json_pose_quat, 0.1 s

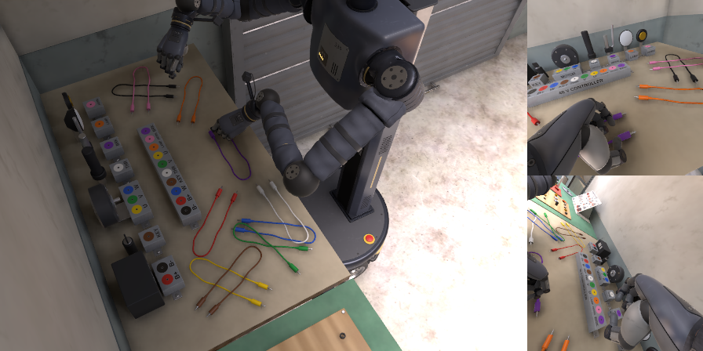R 507 -250 219, 29 12 -95, 60 75 28, 12, tips 17 28 106, 17 66 108, 6 44 75, -10 40 66, -21 39 60. L 398 -145 27, 1 -44 -90, -100 -3 0, 11, tips 18 -28 106, 18 -65 108, 7 -43 74, -10 -40 66, -22 -39 60. Base. Camera 736 825 1214, -25 -51 -82, -90 44 0
{"right": {"position": [0.507, -0.250, 0.219], "rotation": [0.116, 0.334, 0.929, 0.107], "gripper": 0.012, "thumb": [0.017, 0.028, 0.106], "index": [0.017, 0.066, 0.108], "middle": [0.006, 0.044, 0.075], "ring": [-0.010, 0.040, 0.066], "little": [-0.021, 0.039, 0.060]}, "left": {"position": [0.398, -0.145, 0.027], "rotation": [0.158, 0.700, -0.678, 0.162], "gripper": 0.011, "thumb": [0.018, -0.028, 0.106], "index": [0.018, -0.065, 0.108], "middle": [0.007, -0.043, 0.074], "ring": [-0.010, -0.040, 0.066], "little": [-0.022, -0.039, 0.060]}, "base": [0.000, 0.000, 0.000]}

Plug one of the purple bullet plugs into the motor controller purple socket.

{"right": {"index": [0.017, 0.065, 0.108], "ring": [-0.011, 0.040, 0.066], "little": [-0.022, 0.039, 0.060]}, "left": {"position": [0.399, -0.152, 0.006], "rotation": [0.158, 0.700, -0.678, 0.163], "gripper": 0.012, "thumb": [0.017, -0.028, 0.106], "index": [0.018, -0.066, 0.108], "middle": [0.006, -0.043, 0.075], "ring": [-0.010, -0.041, 0.066], "little": [-0.021, -0.039, 0.060]}}
